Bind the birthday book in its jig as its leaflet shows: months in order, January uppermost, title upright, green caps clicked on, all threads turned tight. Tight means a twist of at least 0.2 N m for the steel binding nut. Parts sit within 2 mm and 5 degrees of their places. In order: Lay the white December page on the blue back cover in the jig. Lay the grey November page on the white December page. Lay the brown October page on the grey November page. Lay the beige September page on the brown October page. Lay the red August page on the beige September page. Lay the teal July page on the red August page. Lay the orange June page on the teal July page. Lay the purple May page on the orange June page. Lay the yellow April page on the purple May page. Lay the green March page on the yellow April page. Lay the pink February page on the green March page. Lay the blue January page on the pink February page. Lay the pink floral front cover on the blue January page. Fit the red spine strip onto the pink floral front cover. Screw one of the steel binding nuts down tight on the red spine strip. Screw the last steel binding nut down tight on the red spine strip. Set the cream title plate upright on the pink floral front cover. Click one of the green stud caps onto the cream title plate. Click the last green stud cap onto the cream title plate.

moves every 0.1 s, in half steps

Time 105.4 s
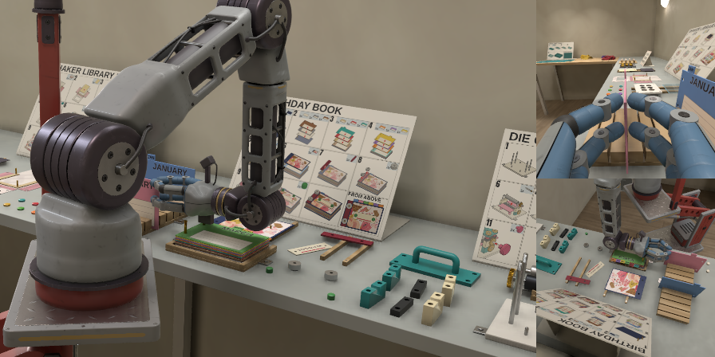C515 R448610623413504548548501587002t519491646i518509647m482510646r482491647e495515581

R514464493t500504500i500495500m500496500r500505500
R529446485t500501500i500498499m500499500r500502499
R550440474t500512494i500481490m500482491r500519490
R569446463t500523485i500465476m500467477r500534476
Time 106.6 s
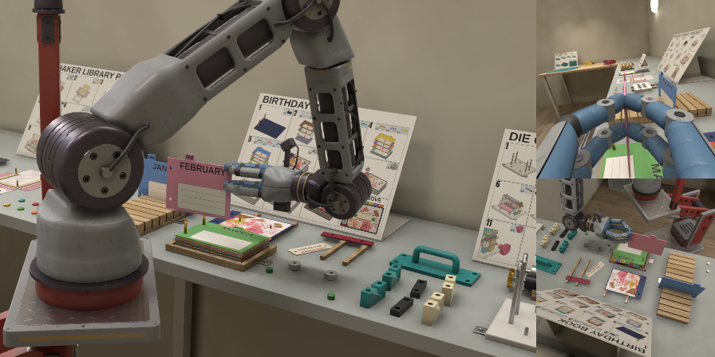C515 R488595601413505549549516585000t519495645i518505645m482507645r482495645e513504552

R529506497440506526500
R527510497439506527500
R528514498440506529500
R528520498440506529500
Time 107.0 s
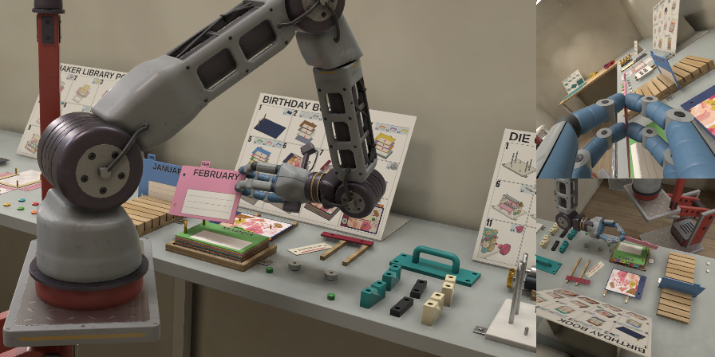C515 R495597601414510549545560566000t519494645i518506645m482507645r482495645e515505550

R528524498439506527500
R527528497439506527500
R528532495439506527500
R529536497437508528500
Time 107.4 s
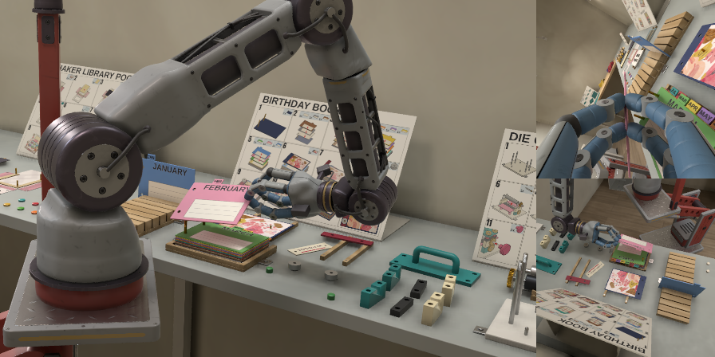C515 R500602600413514547533588535000t519494645i518506645m482507645r482495645e518510550

R528538498437508528500
R525538498443506526500
R516528499465504516500
R506516501486502505500
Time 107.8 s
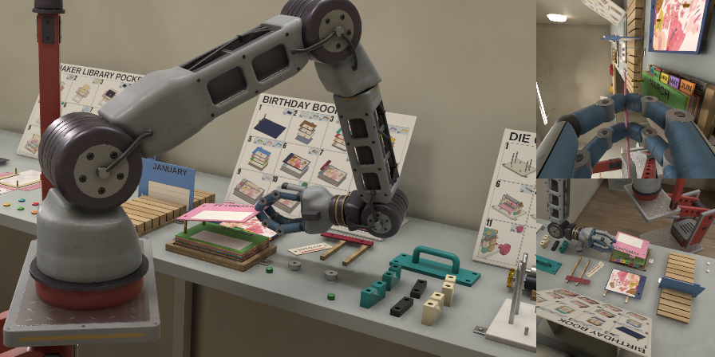C515 R505610600412517545516599494000t519494645i518506645m482507645r482495645e522517550

R500508500
hold
R500500500
hold
hold
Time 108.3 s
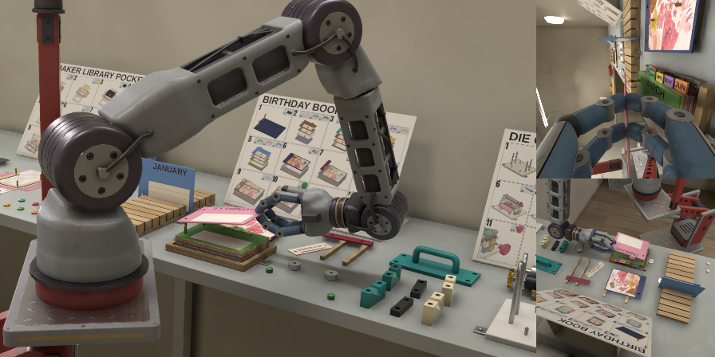C515 R506611600412518545515598491000t519494645i518506645m482507645r482495645e522517551

R498502501497504502500
R499504503493506504500
R499506503
R500506500
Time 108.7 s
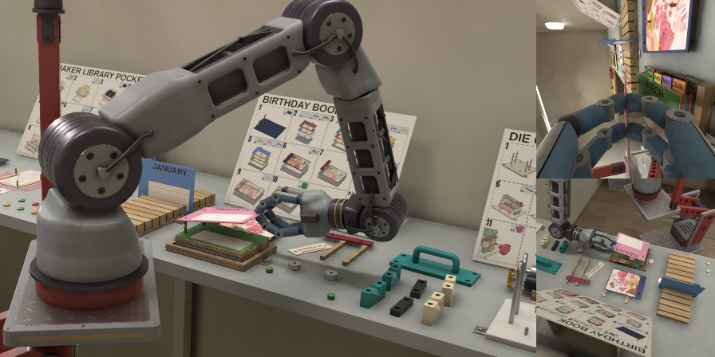C515 R506612600413517546513598488000t519494645i518506645m482507645r482495645e522518551

R498506501
R499504503
R499504503
R497504499
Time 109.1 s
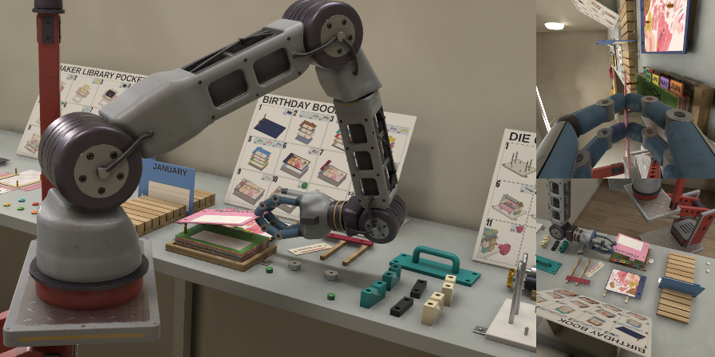C515 R505613600413517546513598488000t519494645i518506645m482507645r482495645e523518551

hold
R499502498
R501504497
R502506499
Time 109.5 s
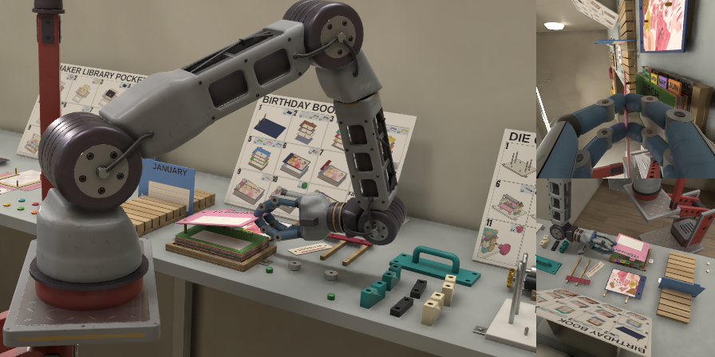C515 R505614600413517546513598488000t519494645i518506645m482507645r482495645e523519551

R500516500
R500524500499500498500
R500518500498500497500
hold
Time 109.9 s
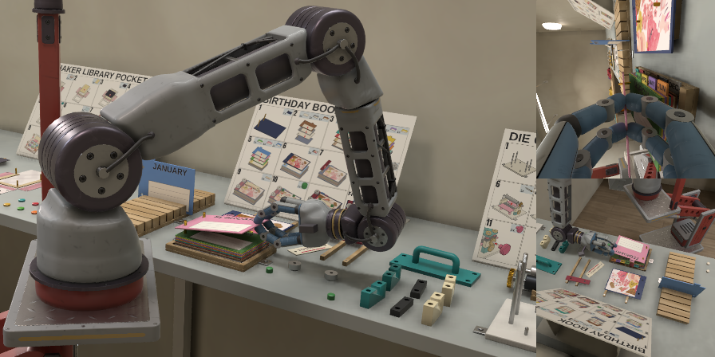C515 R505617600413518546514598487000t519494645i518506645m482507645r482495645e524521551

Rr500539470
hold
Rt500522486i500468479m500467478r500532479
Rt500508496i500488494m500488494r500512494
Rt500499500i500500501m500500501r500501500
Ri500501500m500501500r500499500
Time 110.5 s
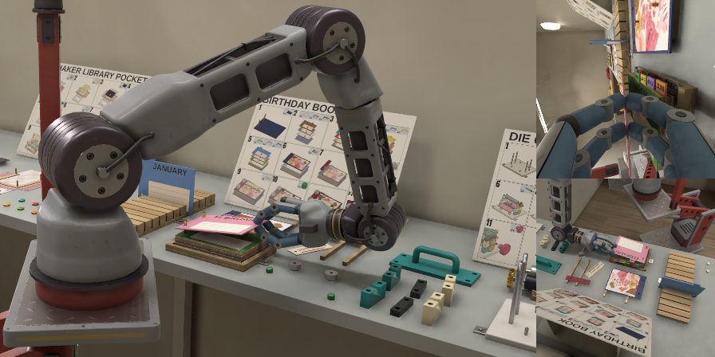C515 R505617600413519546514598487000t519492646i518507646m482509646r482494646e524521551

hold
Rt500500499i500500499m500500499r500500499
Rt500499499i500500499m500500499r500499499
Ri500500499
R502500496
R520498484
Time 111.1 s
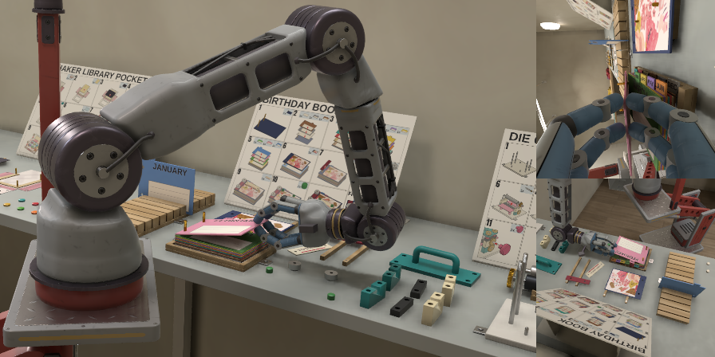C515 R505617600413519546514598487002t519490645i518508645m482510646r482492645e524521551

R539494469
R542484469t500501500
R528474484504500499500t500500501i500502501r500498501
R503464515524498489500t500499501i500503501m500501501r500497501
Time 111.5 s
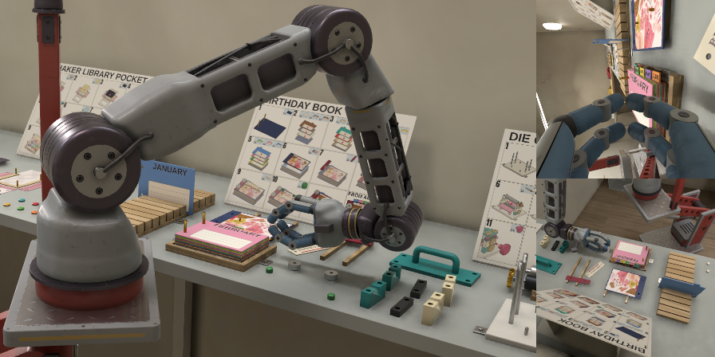C515 R513614595414519547515598488001t519491645i518508645m482510645r482492645e526520546

R483458543548494478500t500498501
R471458558559492472500r500498501
R469464562561492473500m500501501
R463472563561492473500m500501500
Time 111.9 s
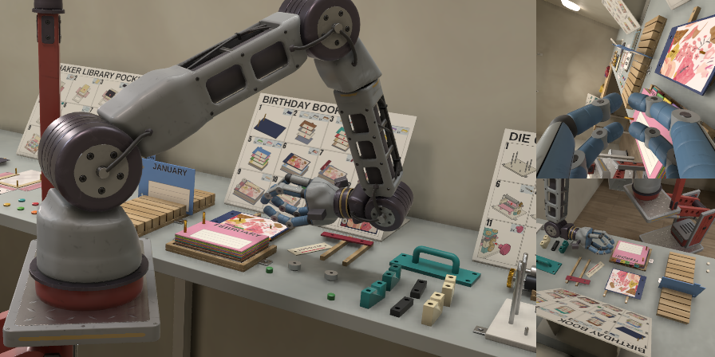C515 R509607604414516549530593521006t519489646i518511646m482511646r482489646e520515551

R459480568561492473500
R454488572561494473500t500499501
R449496575560494474500
R446504577559494472500
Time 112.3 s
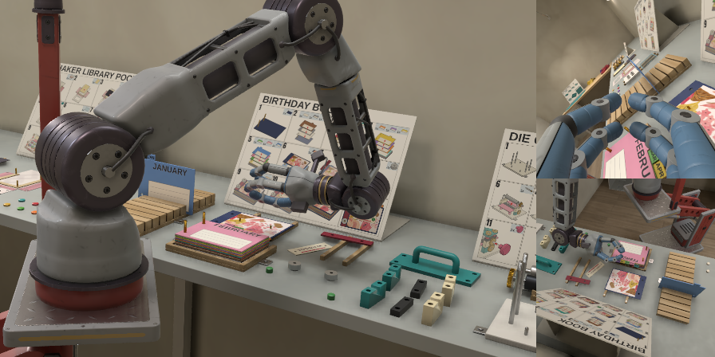C515 R500603618414511550544567560006t519489647i518511646m482512646r482489647e514515561

R443510580559494472500
R439514577560494474500
R437518574555494475500
R434524566548494478500
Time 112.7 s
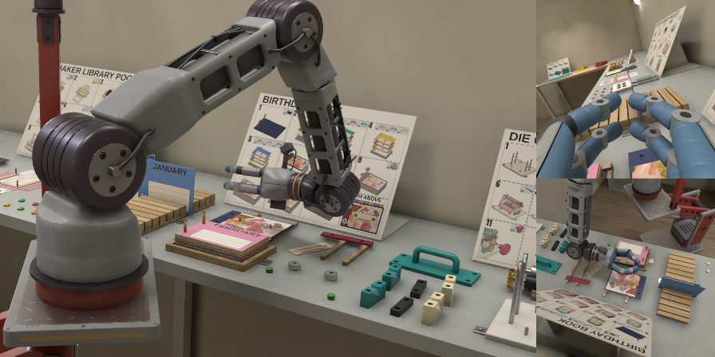C515 R485605637413506549549521584007t519488647i518511646m482512646r482489647e507520573

R433528555539496483500
R456520532524498489500
R485508510
hold
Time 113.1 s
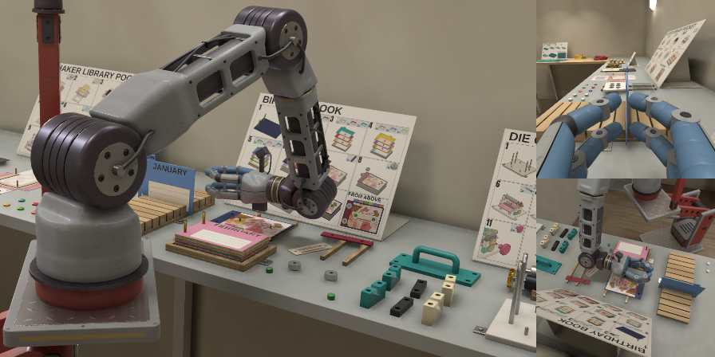C515 R476609645413505548548500588007t519488647i518511646m482512646r482489647e502524580

hold
R465506519
R432512539
R435510536
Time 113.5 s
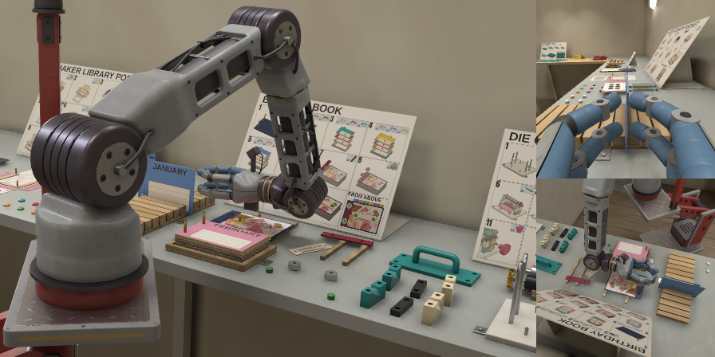C515 R472610647413505548548500587007t519488647i518511646m482512646r482489647e498524584

R463504520
R484502508
hold
hold
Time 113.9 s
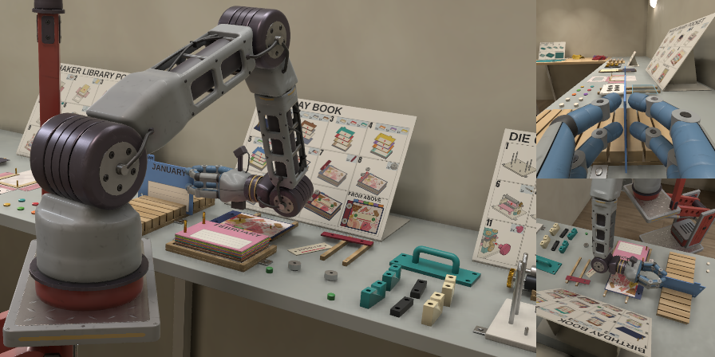C515 R464611651413505548548500587007t519488647i518511646m482512646r482489647e495524586

hold
R499500498t499503500i500499501m500499501r500502500
R498498497t499506500i500496501m500496501r500505500
R499492498i500495500m500495500r500505500
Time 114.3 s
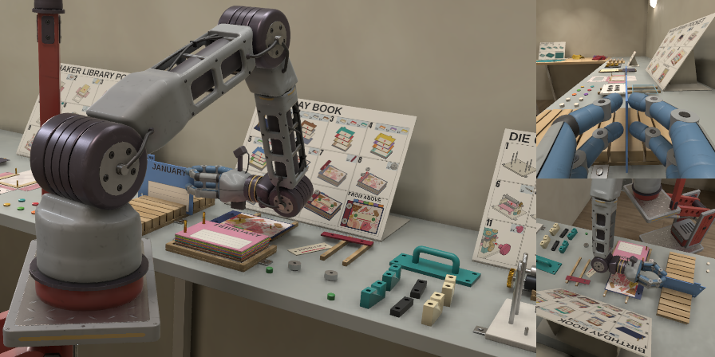C515 R464611651413505548549501587004t518491647i518510647m482511647r482490647e495524586

R503484498t500505500i500494500m500494500r500506500
R514464493t500507497i500490496m500491496r500509496
R529446485t500519489i500473484m500474485r500525485
R550440474t500529480i500460470m500461471r500538471
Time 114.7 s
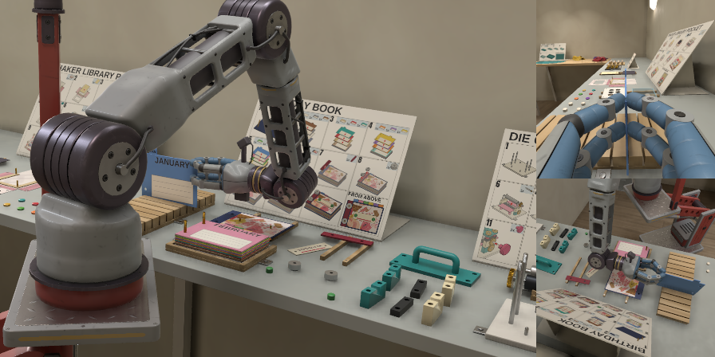C515 R467604649413505549549500587000t518494647i518508647m482507647r482494646e495519582

R569446463t500531478i500457465m500458467r500540467
R582460454t500530479i500458466
R588474452m500459468r500539469
R592488450t500529479
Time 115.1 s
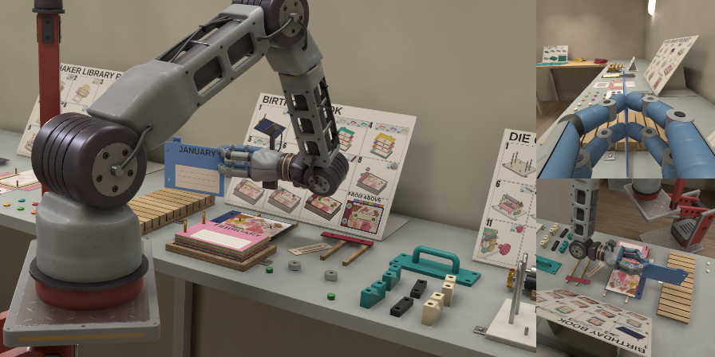C515 R484595640413505549549500587000t518496646i518507646m482507646r482495645e503513573

R591496448499500503500
R581500448492500506500
R566500451481502508500
R541500453465504516500
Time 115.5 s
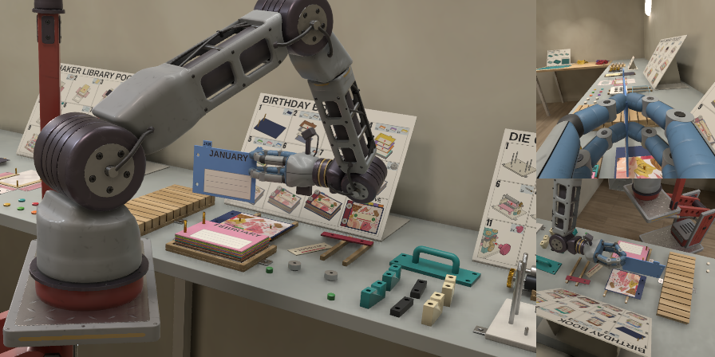C515 R501595629413505549549508587000t518496646i518507646m482507646r482495645e512515564

R520502455451504524500
R507506454441504528500
R506510455439506527500
R504514456439506527500
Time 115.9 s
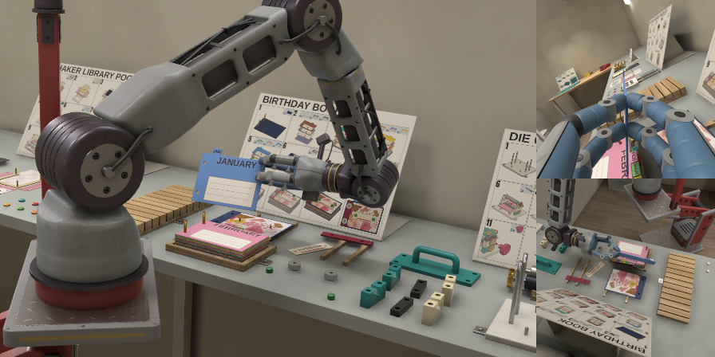C515 R504596620414509550547550573000t518496646i518507646m482507646r482495645e515513558

R504518456439506527500
R504524456437506528500
R505528453437506528500
R505534453439506527500
